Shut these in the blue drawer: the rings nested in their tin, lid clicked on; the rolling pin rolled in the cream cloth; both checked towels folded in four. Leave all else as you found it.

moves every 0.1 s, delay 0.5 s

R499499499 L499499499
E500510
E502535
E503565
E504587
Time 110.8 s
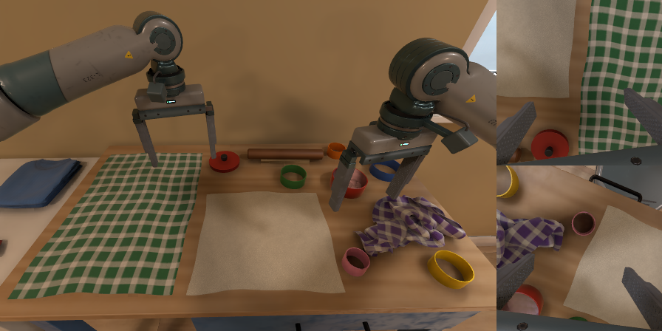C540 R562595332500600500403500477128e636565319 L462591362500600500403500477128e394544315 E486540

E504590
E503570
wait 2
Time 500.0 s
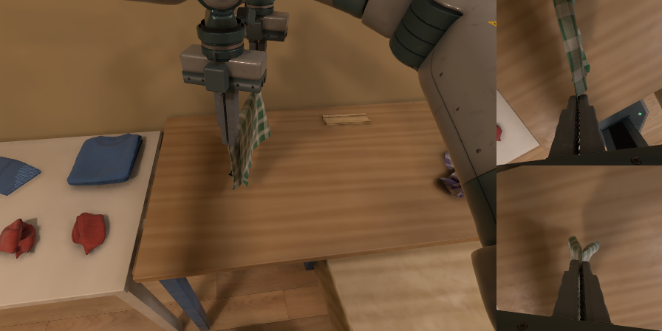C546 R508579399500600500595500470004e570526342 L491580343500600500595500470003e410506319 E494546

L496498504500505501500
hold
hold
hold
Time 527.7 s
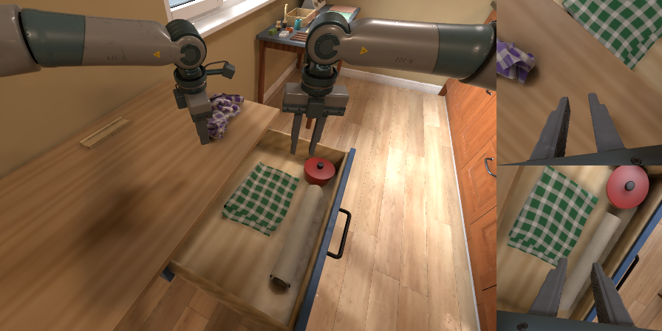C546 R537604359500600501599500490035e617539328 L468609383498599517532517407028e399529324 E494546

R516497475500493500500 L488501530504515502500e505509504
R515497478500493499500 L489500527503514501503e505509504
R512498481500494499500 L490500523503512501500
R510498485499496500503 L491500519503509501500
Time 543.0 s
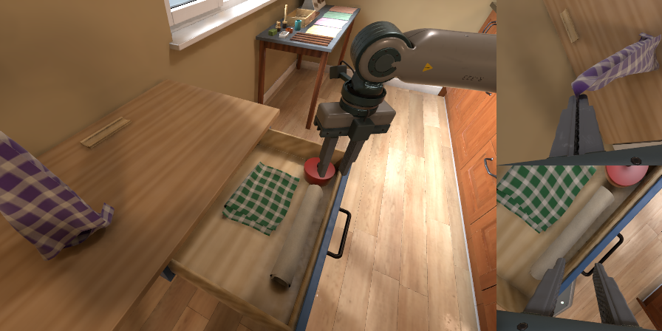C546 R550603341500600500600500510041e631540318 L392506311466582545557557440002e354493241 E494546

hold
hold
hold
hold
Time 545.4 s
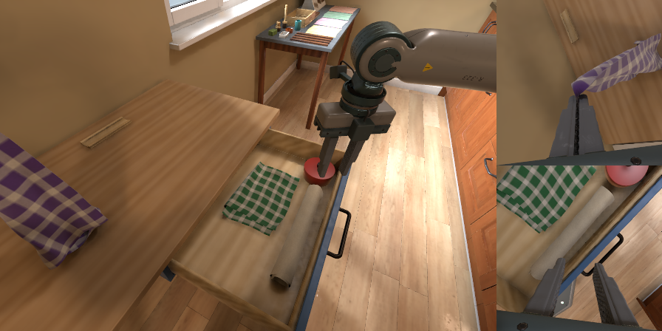C546 R550603341500600500600500510041e631540318 L393506312466582545557557440002e354493241 E494546

hold
hold
hold
hold
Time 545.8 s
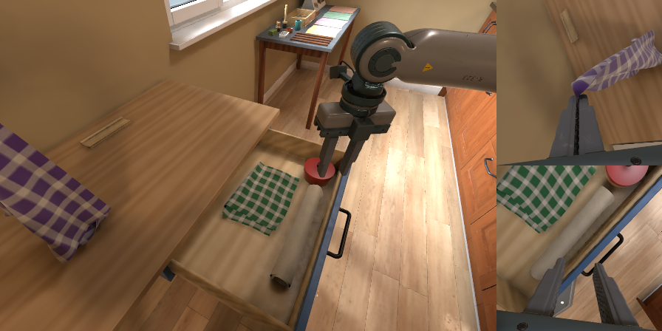C546 R550603341500600500600500510041e631540318 L393506312466582545557557440002e354493241 E494546

hold
hold
hold
hold
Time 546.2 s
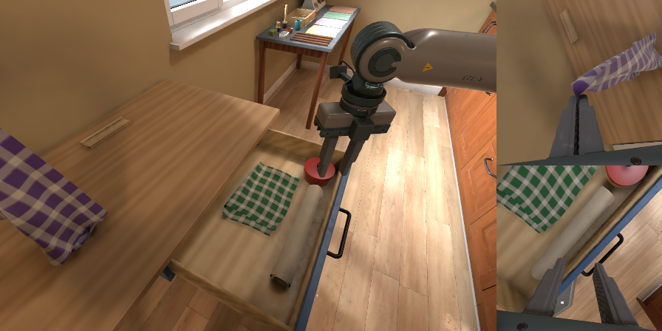C546 R550603341500600500600500510041e631540318 L393506312466582545557557440002e354493241 E494546

hold
hold
hold
hold
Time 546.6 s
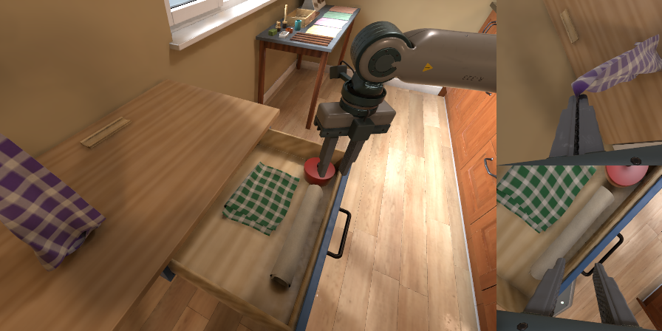C546 R550603341500600500600500510041e631540318 L393506312466582545557557440002e354493241 E494546

hold
hold
hold
hold
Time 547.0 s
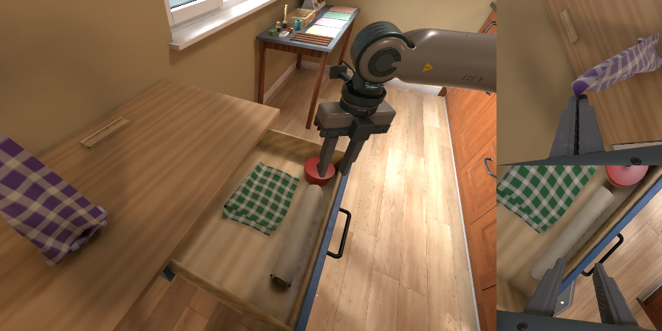C546 R550603341500600500600500510041e631540318 L393506312466582545557557440002e354493241 E494546

hold
hold
hold
hold
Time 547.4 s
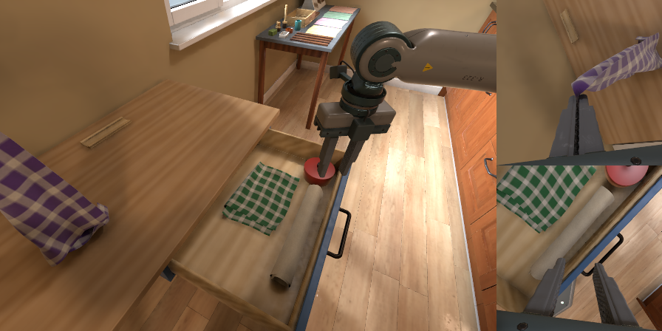C546 R550603341500600500600500510041e631540318 L393506312466582545557557440002e354493241 E494546

hold
hold
hold
hold
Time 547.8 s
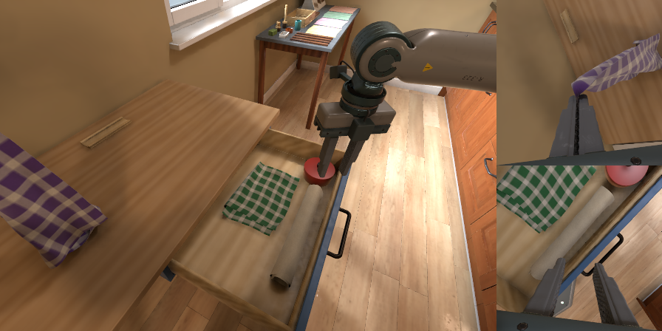C546 R550603341500600500600500510041e631540318 L393506312466582545557557440002e354493241 E494546

hold
hold
hold
hold
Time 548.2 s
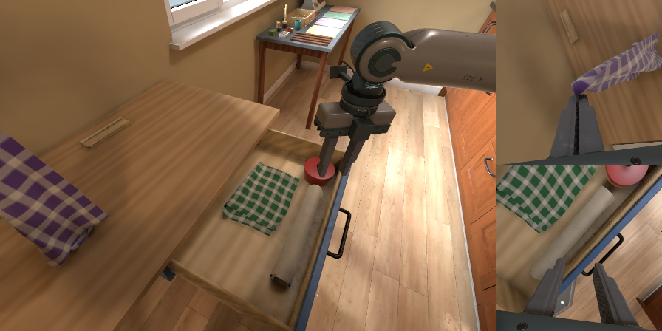C546 R550603341500600500600500510041e631540318 L393506312466582545557557440002e354493241 E494546

hold
hold
hold
hold
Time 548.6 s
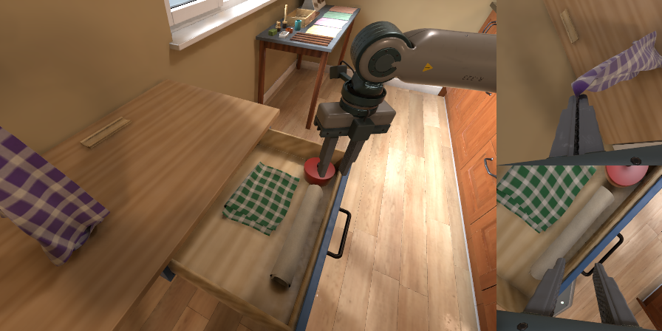C546 R550603341500600500600500510041e631540318 L393506312466582545557557440002e354493241 E494546

hold
hold
hold
hold
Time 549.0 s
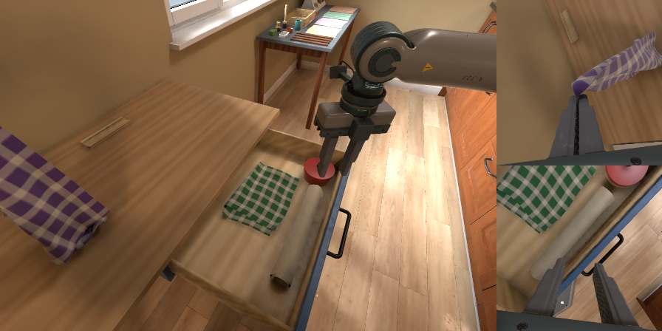C546 R550603341500600500600500510041e631540318 L393506312466582545557557440002e354493241 E494546

hold
hold
hold
hold
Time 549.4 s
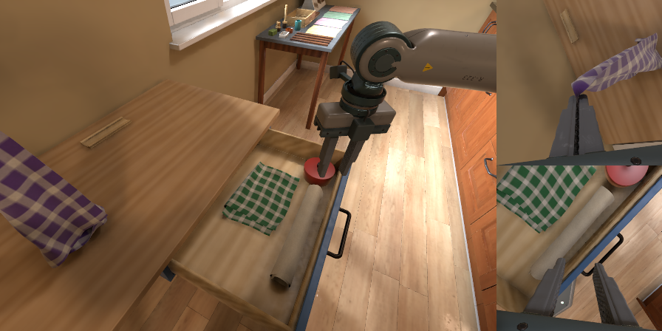C546 R550603341500600500600500510041e631540318 L393506312466582545557557440002e354493241 E494546

L501499499
L502499500
L503499501 B500500502
L504499502500501500500 B500500504
